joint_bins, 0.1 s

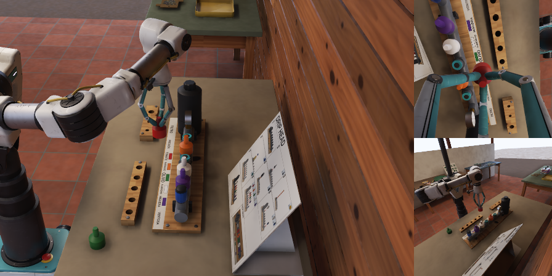R joints 111 28 -86 85 -78 102 102, 545 -41 228, -1 -1 -100, -74 67 1, 9, tips 0 -11 198, 8 5 198, -10 7 198. Torso joints 264. Base. Camera 695 -1285 1024, 0 83 -56, 100 1 2

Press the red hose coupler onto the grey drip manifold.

126 115 126 109 125 126 122 33 128 128 128 128 128 128 128 128 128 128 128 128 128
